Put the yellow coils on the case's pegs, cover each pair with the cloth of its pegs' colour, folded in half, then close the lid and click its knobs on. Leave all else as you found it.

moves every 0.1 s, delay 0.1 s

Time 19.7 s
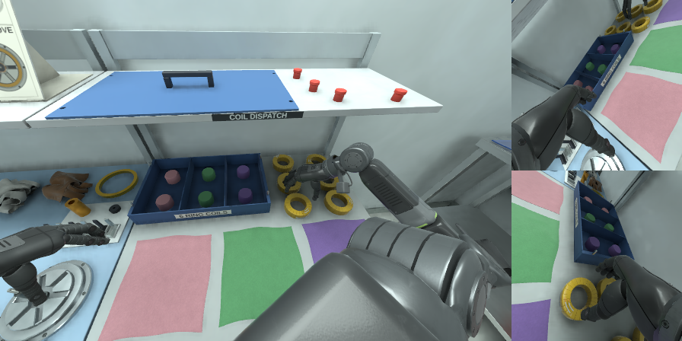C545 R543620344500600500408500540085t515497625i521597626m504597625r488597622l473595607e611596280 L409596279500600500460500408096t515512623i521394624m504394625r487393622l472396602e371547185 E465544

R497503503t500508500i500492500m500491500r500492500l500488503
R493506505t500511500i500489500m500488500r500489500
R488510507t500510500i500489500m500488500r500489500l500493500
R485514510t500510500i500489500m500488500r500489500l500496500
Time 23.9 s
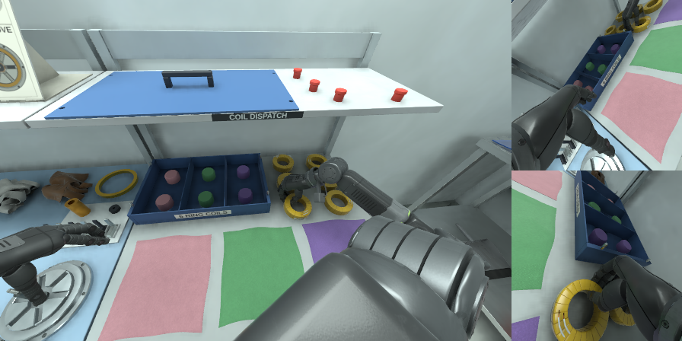C545 R535636350499600500408499540014t518532624i521562626m504560625r487554621l472556610e608598285 L409596279500600500460500408096t515512623i521394624m504394625r487393622l472396602e371547185 E465544

R499469501
R499470500499500499500
R499471500
R500476500
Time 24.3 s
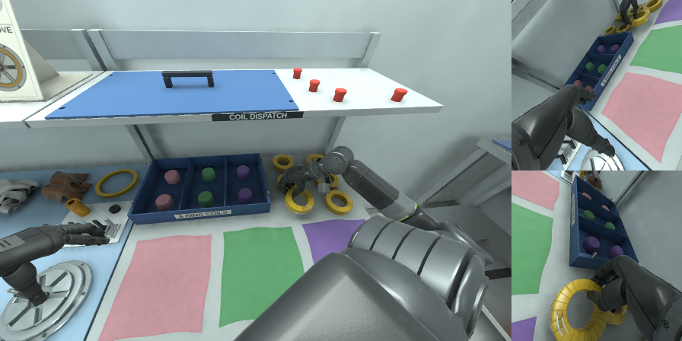C545 R535625350499600500408499540014t518532624i521562626m504559625r487554621l472556610e609595288 L409596279500600500460500408096t515512623i521394624m504394625r487393622l472396602e371547185 E465544

R500479500t503550467i498467483m501486493
R499484500
R499488500
R499492500
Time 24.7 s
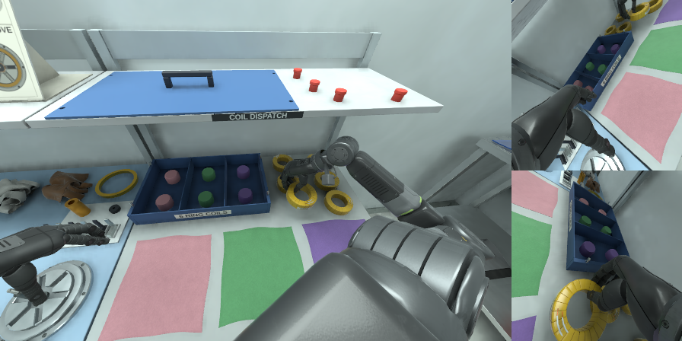C545 R535619350499600500408499540014t518532624i521562626m505560625r487554621l472556610e609594290 L409596279500600500460500408096t515512623i521394624m504394625r487393622l472396602e371547185 E465544

hold
hold
hold
R492496505497501498500
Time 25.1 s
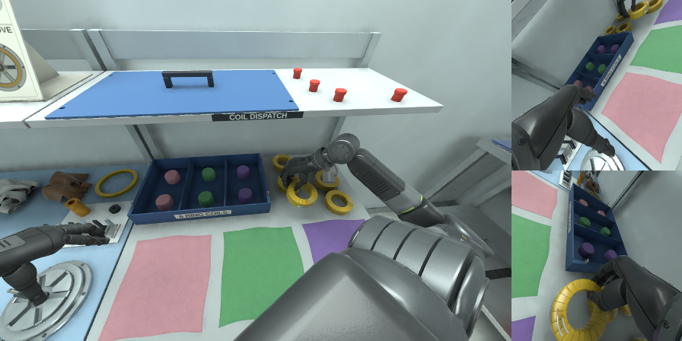C545 R535618350499600500408499540014t518532624i521562626m505560625r487554621l472556610e609593290 L409596279500600500460500408096t515512623i521394624m504394625r487393622l472396602e371547185 E465544

R482493511495502497500
R470490517493502496500
R462490518493502495500t502550467e493445557
R463492513495503496500e493442549
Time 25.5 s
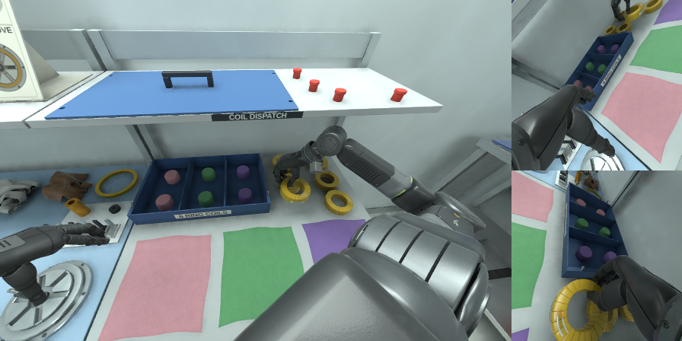C545 R527616354502600493409505542014t518532624i521562626m505560625r487554621l472556610e608587301 L409596279500600500460500408096t515512623i521394624m504394625r487393622l472396602e371547185 E465544

R468495506498503498500e489466533
R470497500499503500500e482504521
R464497499500502500500e470532520
R457498498500502500500
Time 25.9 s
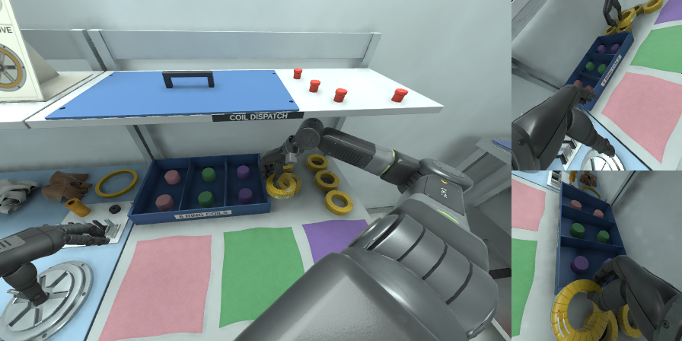C545 R513615357504599490411509545014t517532624i521562626m505560625r487554621l472556610e601578318 L409596279500600500460500408096t515512623i521394624m504394625r487393622l472396602e371547185 E465544

R451497499500502499500
R450496499500503499500
R451496499500503500500
R452496498500503500500
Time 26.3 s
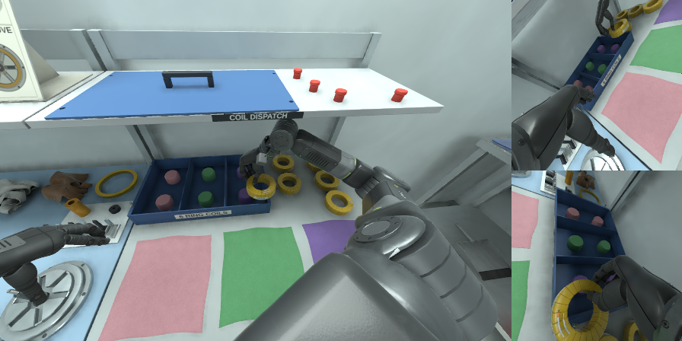C546 R494615356504599490413509548014t517532624i521562626m505560625r487554621l472556610e582591326 L410596279500600500460500408096t515512623i521394624m504394625r487393622l472396602e371547184 E465544

R453497498t502550468
R452496498500502500500
R453497499500503500500
R453497499500503499500
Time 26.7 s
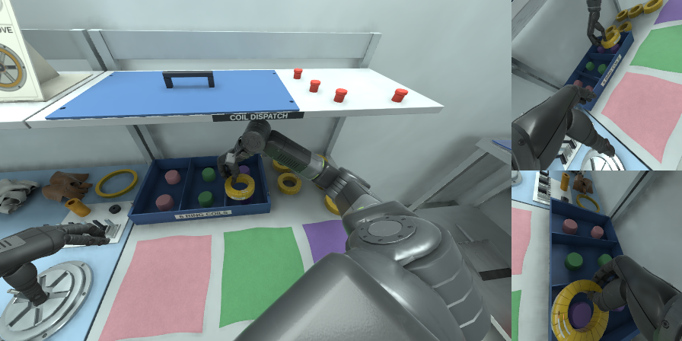C546 R475615356504599490415508551014t517532624i521562626m505560625r487554621l472556610e563597331 L410596279500600500460500408096t515512623i521394624m504394625r487393622l472396602e371547185 E465544

R453497498500503499500
R454497498500503500500
R454497498500503500500
R454497498
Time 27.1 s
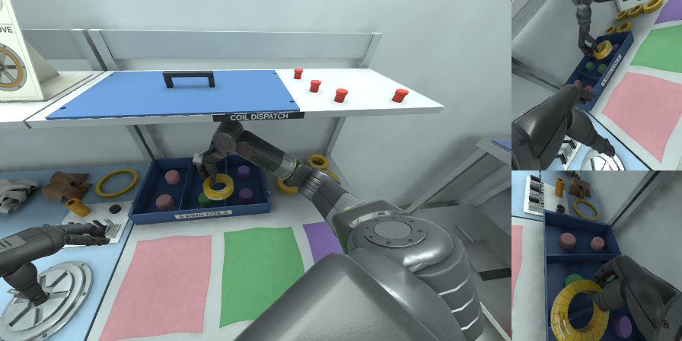C546 R457615356504599490417509555014t517532624i521562626m505560625r487554621l472556610e545598334 L410596279500600500460500408096t515512623i521394624m504394625r487393622l472396602e372547185 E465544

R453497498500502500500
R454497499500503500500t501550467
R453497499500503500500
R454497499500503500500
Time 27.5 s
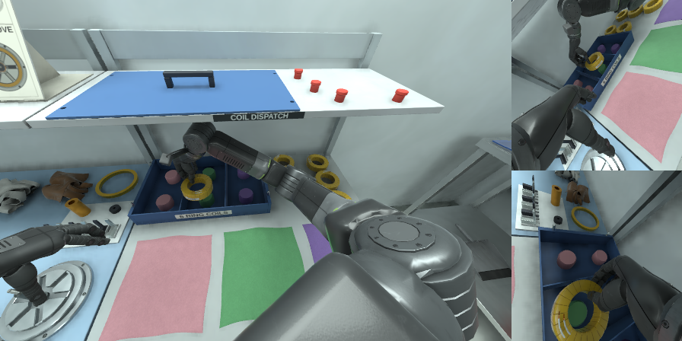C546 R438616356504599490419509557014t516532624i521561626m505560625r487555622l472556610e527596333 L410596279500600500460500408096t515512623i521394624m504394625r487393622l472396602e372547184 E465544

R454497498
R454497498500503500500
R454497499500503500500
R455499499500503500500
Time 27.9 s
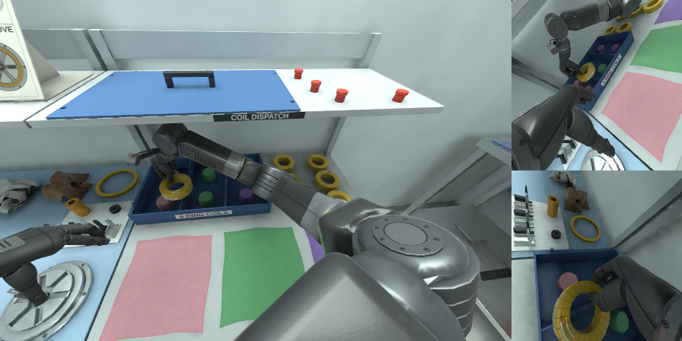C545 R419616356503599490421509560014t515532624i521561626m505560625r487556622l472556610e510590330 L410596279500600500460500408096t515512623i521394624m504394625r487393622l472396602e372547184 E465544

R464507499500502500500
R475515499r502492497
R488521500
R497520500
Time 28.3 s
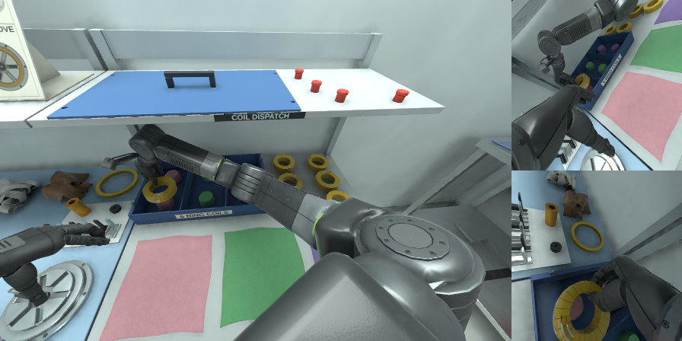C545 R407621356503599490422509562014t515532624i521561626m505560625r488556622l472556610e500587325 L410596279500600500460500408096t515512623i521394624m504394625r487393622l472396602e372547185 E465544

R501516500
R502511500
R501505499
hold
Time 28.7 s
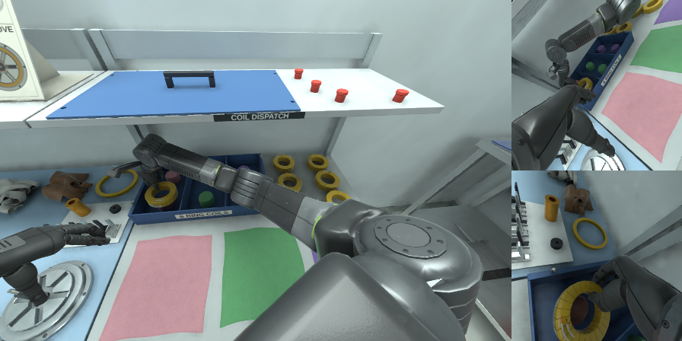C545 R407628356503599490422508562014t515532624i521561626m505560625r488556622l472556610e500590324 L410596279500600500460500408096t515512623i521394624m504394625r487393622l472396602e372547184 E465544

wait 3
R502497500t504550468i498469484
R503497500
R504497500
hold
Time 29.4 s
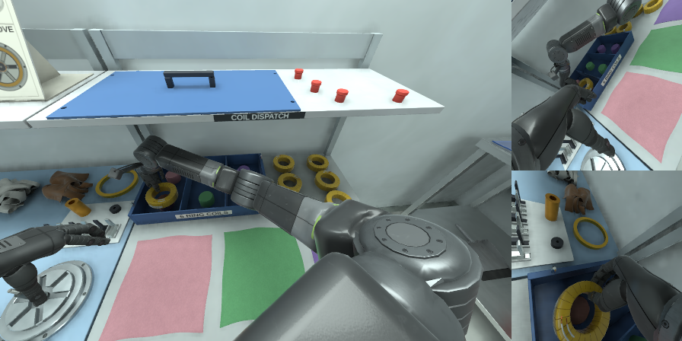C545 R407628356502599490422508562014t515531624i522561626m506560625r488557622l472556610e500590324 L410596279500600500460500408096t515512623i521394624m504394625r487393622l472396602e372547184 E465544

hold
hold
R500497498500500499500
R500499497502500498500
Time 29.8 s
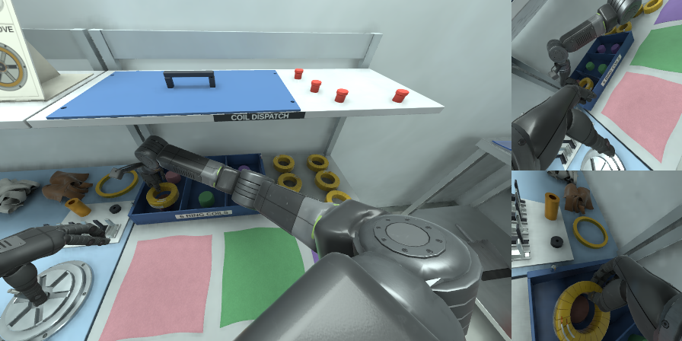C545 R408628356503599490422508562014t515531624i522561626m506560625r488557622l472556610e501590324 L410596279500600500460500408096t515512623i521394624m504394625r487393622l472396602e372547185 E465544

R499501496503500497500t505550467r501491496
R499503496504500496500
R499504497
R500504498
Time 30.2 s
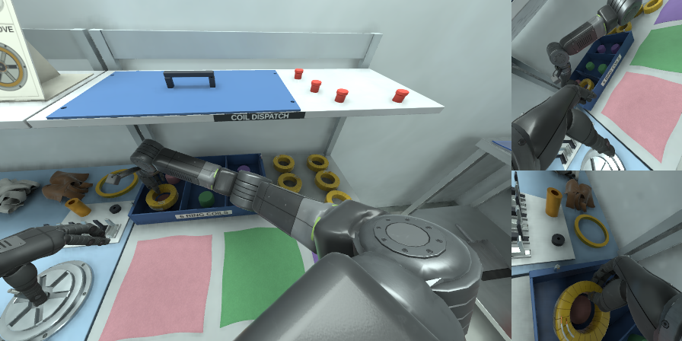C545 R407630355506600495422508562014t515531624i522561626m506560625r488556622l472556610e499590323 L410596279500600500460500408096t515512623i521394624m504394625r487393622l472396602e372547185 E465544

R501504500
R502503500
R502502500
hold
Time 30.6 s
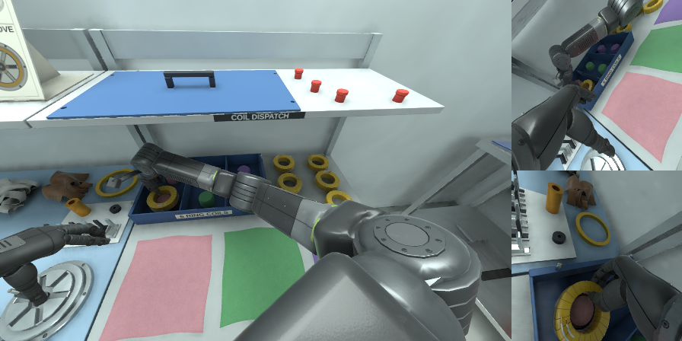C545 R407633355506600495422508562014t515531624i522561626m506560625r488556622l472556610e499591322 L410596279500600500460500408096t515512623i521394624m504394625r487393622l472396602e372547185 E465544

R501498499
hold
hold
hold
R502499500500500500500t503542478i498476489m499488495r501494497
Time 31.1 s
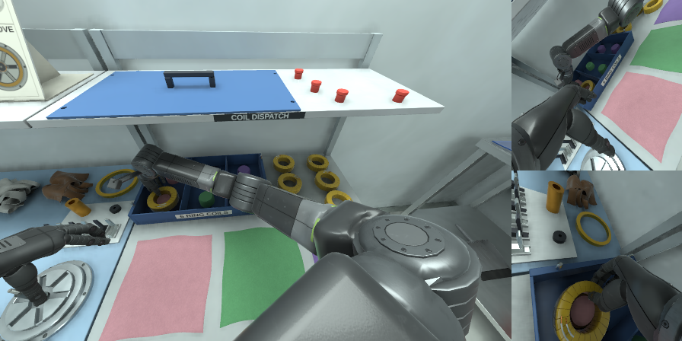C545 R407633355506600495422508562014t515531624i522561626m506560625r488556622l472556610e499591322 L410596279500600500460500408096t515512623i521394624m504394625r487393622l472396602e372547185 E465544

Rt500515495i499491497m499496498r500498499
Rt500499500i501500500m500501500r500501500l500501500
R501496499i502501500m501502500r500503501l500502500
Rt500500499i501502500m501503500r500504501l500503500
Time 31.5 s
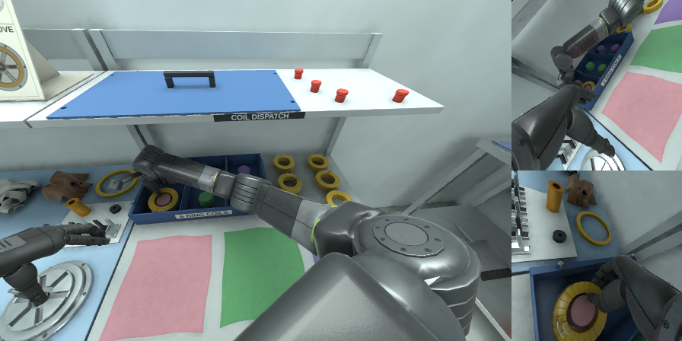C545 R406633355506600495422507562014t515531624i522561625m505561625r488557622l472557610e499592322 L410596279500600500460500408096t515512623i521394624m504394625r487393622l472396602e372547185 E465544

Rt500494500i500507500m500507500r500510500l500507500
Rt500490500i500510500m500511500r500514500l500511500
Rt500493501i499507500m499508501
Rm499504500r499506500l501510500
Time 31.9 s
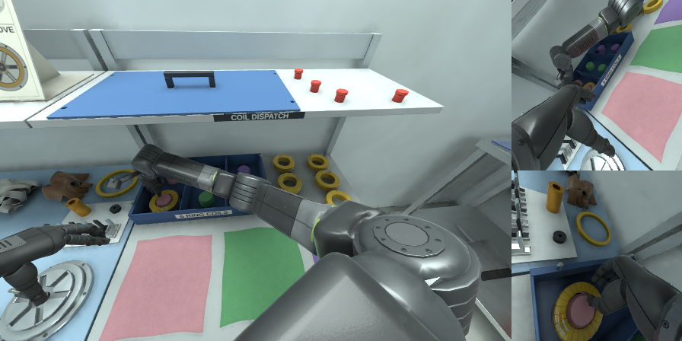C545 R407633355506600495422508562033t515523624i522570626m505571625r488570622l472567610e499591322 L410596279500600500460500408096t515512623i521394624m504394625r487393622l472396602e372547185 E465544

Rm499500500
Rt500501500
hold
hold
R502489500t500499500i500502500m500502500r500502500l500502500
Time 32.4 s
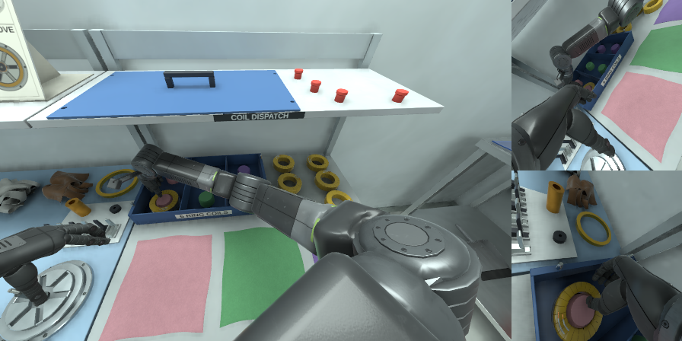C545 R407633355506600495422508562033t515523625i521570626m504571625r487571622l473573610e499591322 L410596279500600500460500408096t515512623i521394624m504394625r487393622l472396602e372547185 E465544

R503477500
R508463502m500501500
R517460503
R532469507500499501500e527500519
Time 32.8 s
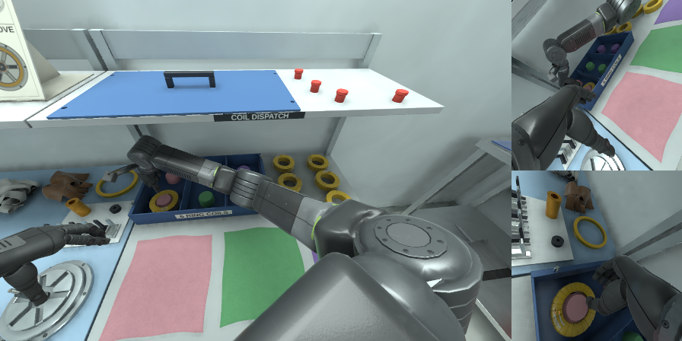C545 R409622355506600495422508562036t515522625i521572626m504572625r487573622l473575610e501589325 L410596279500600500460500408096t515512623i521394624m504394625r487393622l472396602e372547185 E465544

R546485509500497501500
R555496511501497500500
R555499511500497500500
R554500510500497501500
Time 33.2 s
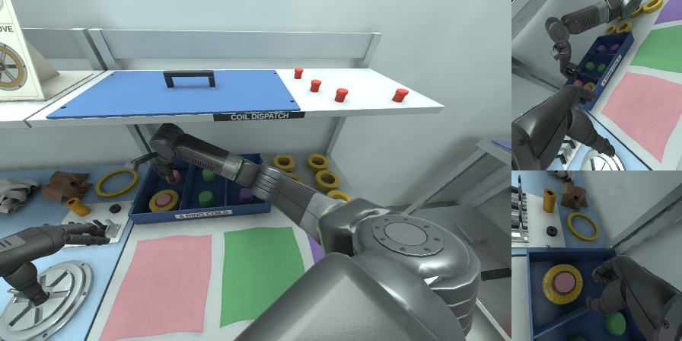C546 R428617359505600496420506560036t515522625i521572626m504572625r487573622l473575610e518593332 L410596279500600500460500408096t515512623i521394624m504394625r487393622l472396602e372547185 E465544

R554500510500497501500
R554499510500497500500
R554499511500497500500
R554500511500497501500
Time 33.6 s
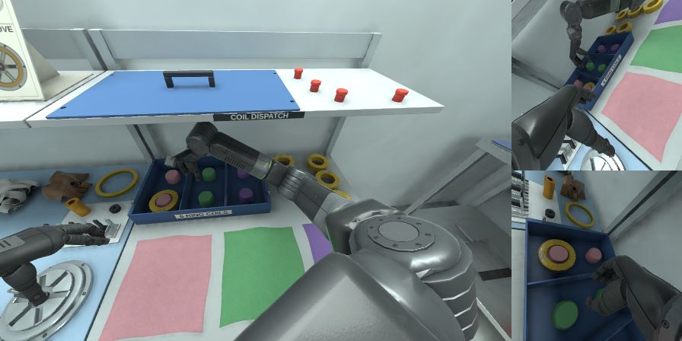C545 R449618363504600497418505556036t515522625i521572626m504572625r487573622l473575610e538597334 L410596279500600500460500408096t515512623i521394624m504394625r487393622l472396602e372547185 E465544

R554500511500497501500
R554499510e552495499
R553499510500497500500
R553499510500497501500
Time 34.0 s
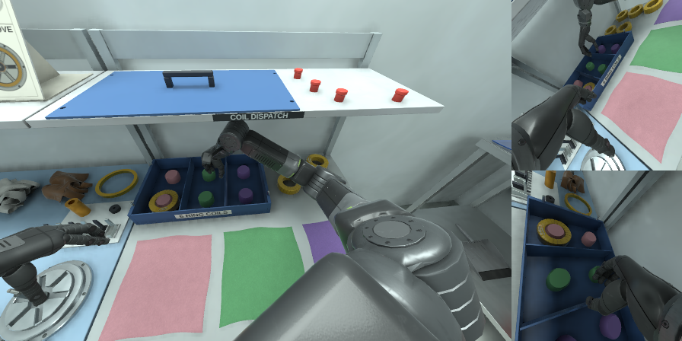C545 R469618367503600498416504553036t515522625i521572626m504572625r487573622l473575610e558596333 L410596279500600500460500408096t515512623i521394624m504394625r487393622l472396602e372547185 E465544

R553499510500497501500
R553499511500498501500
R554499511501497500500
R553499510501497500500
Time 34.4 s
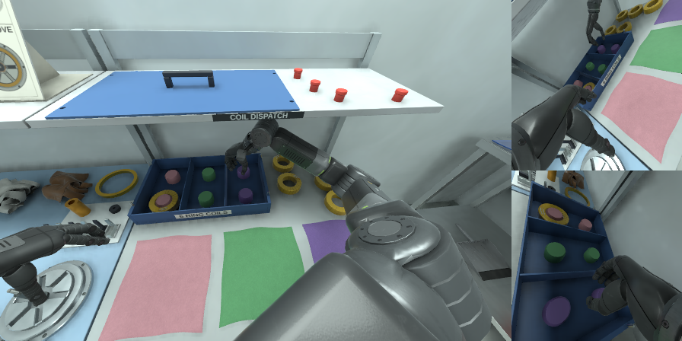C545 R490618371502600498413502550036t515522625i521572626m504572625r487573622l473575610e578591329 L410596279500600500460500408096t515512623i521394624m504394625r487393622l472396602e371547185 E465544

R553499510500497501500
R553499511500498501500
R553500511500498500500
R552500510500497500500
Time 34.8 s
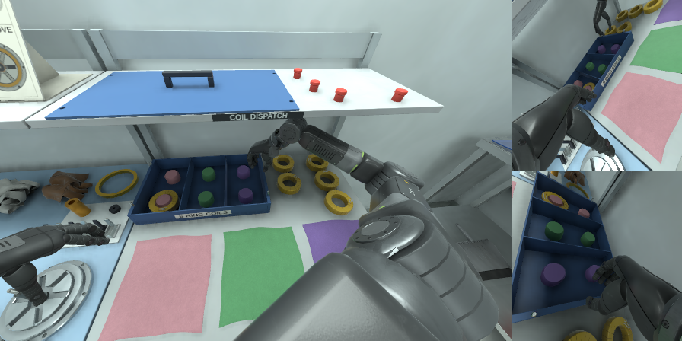C545 R511618375501600499412501547036t515522625i521572626m504572625r487573622l473575610e595581322 L410596279500600500460500408096t515512623i521394624m504394625r487393622l472396602e371547185 E465544

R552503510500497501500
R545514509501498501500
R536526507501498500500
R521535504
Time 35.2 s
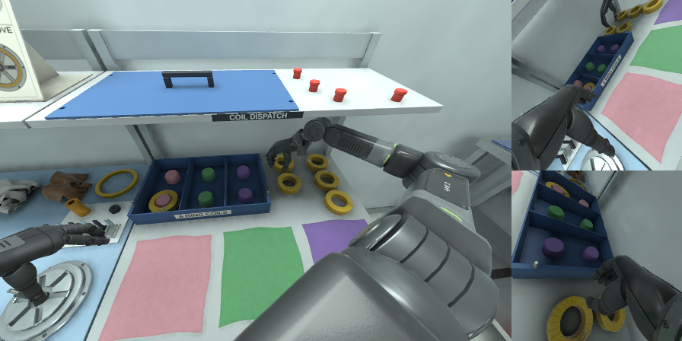C545 R529623379500600500410500544036t515522625i521572626m504572625r487573622l473575610e606567316 L409596279500600500460500408096t515512623i521394624m504394625r487393622l472396602e371547185 E465544

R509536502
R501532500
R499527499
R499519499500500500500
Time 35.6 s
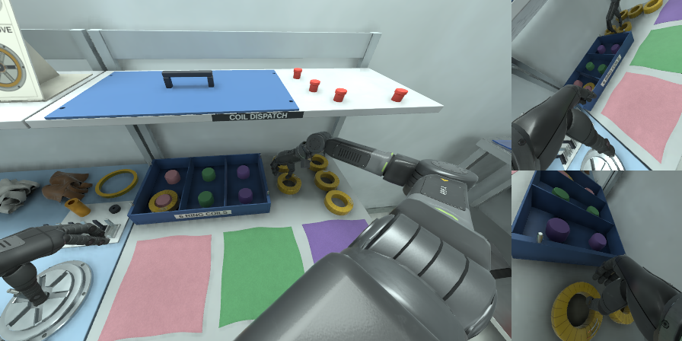C545 R531636379500600500410500543036t515522625i521572626m504572625r487573622l473575610e605574314 L410596279500600500460500408096t515512623i521394624m504394625r487393622l472396602e371547185 E465544

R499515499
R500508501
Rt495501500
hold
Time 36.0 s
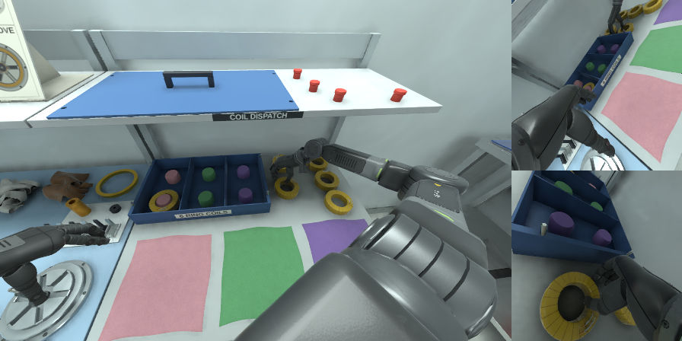C545 R531640379500600499410500543037t519520625i521572626m504572625r487573622l473575610e604577314 L410596279500600500460500408096t515512623i521394624m504394625r487393622l472396602e371547185 E465544

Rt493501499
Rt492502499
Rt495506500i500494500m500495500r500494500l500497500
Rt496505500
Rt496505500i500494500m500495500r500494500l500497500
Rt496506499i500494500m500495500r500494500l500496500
